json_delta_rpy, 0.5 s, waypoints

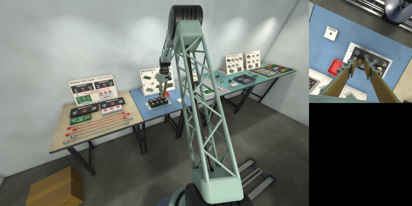R 885 -297 963, 0 0 -100, -27 96 0, 34. Camera 59 174 1594, 72 -32 -62, -41 -91 0

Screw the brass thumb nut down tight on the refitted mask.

{"arm": {"position": {"x": -52.1, "y": 17.1, "z": 77.4}, "rotation": {"roll": 0.1, "pitch": 0.0, "yaw": 0.0}, "grip": 0.51}}
